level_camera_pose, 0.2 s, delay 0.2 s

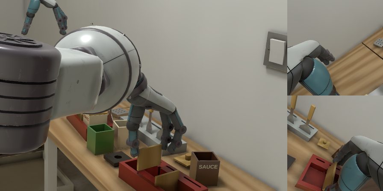R 45 409 949, 0 100 -1, 86 0 51, 67, tips 23 16 154, 30 101 155, 6 107 155. L -354 251 1607, 0 100 0, -90 0 -44, 119, tips 21 14 152, 30 -130 154, 6 -130 154. Base. Camera 516, 2 29 96, 100 -7 0
R511602487500600499586500551067t500500500i500500500m500500500 L411563652500600500410500456119t500500500i500500500m500500500 B500500500

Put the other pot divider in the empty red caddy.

R512603487500600499586500551052t501507500i500492500
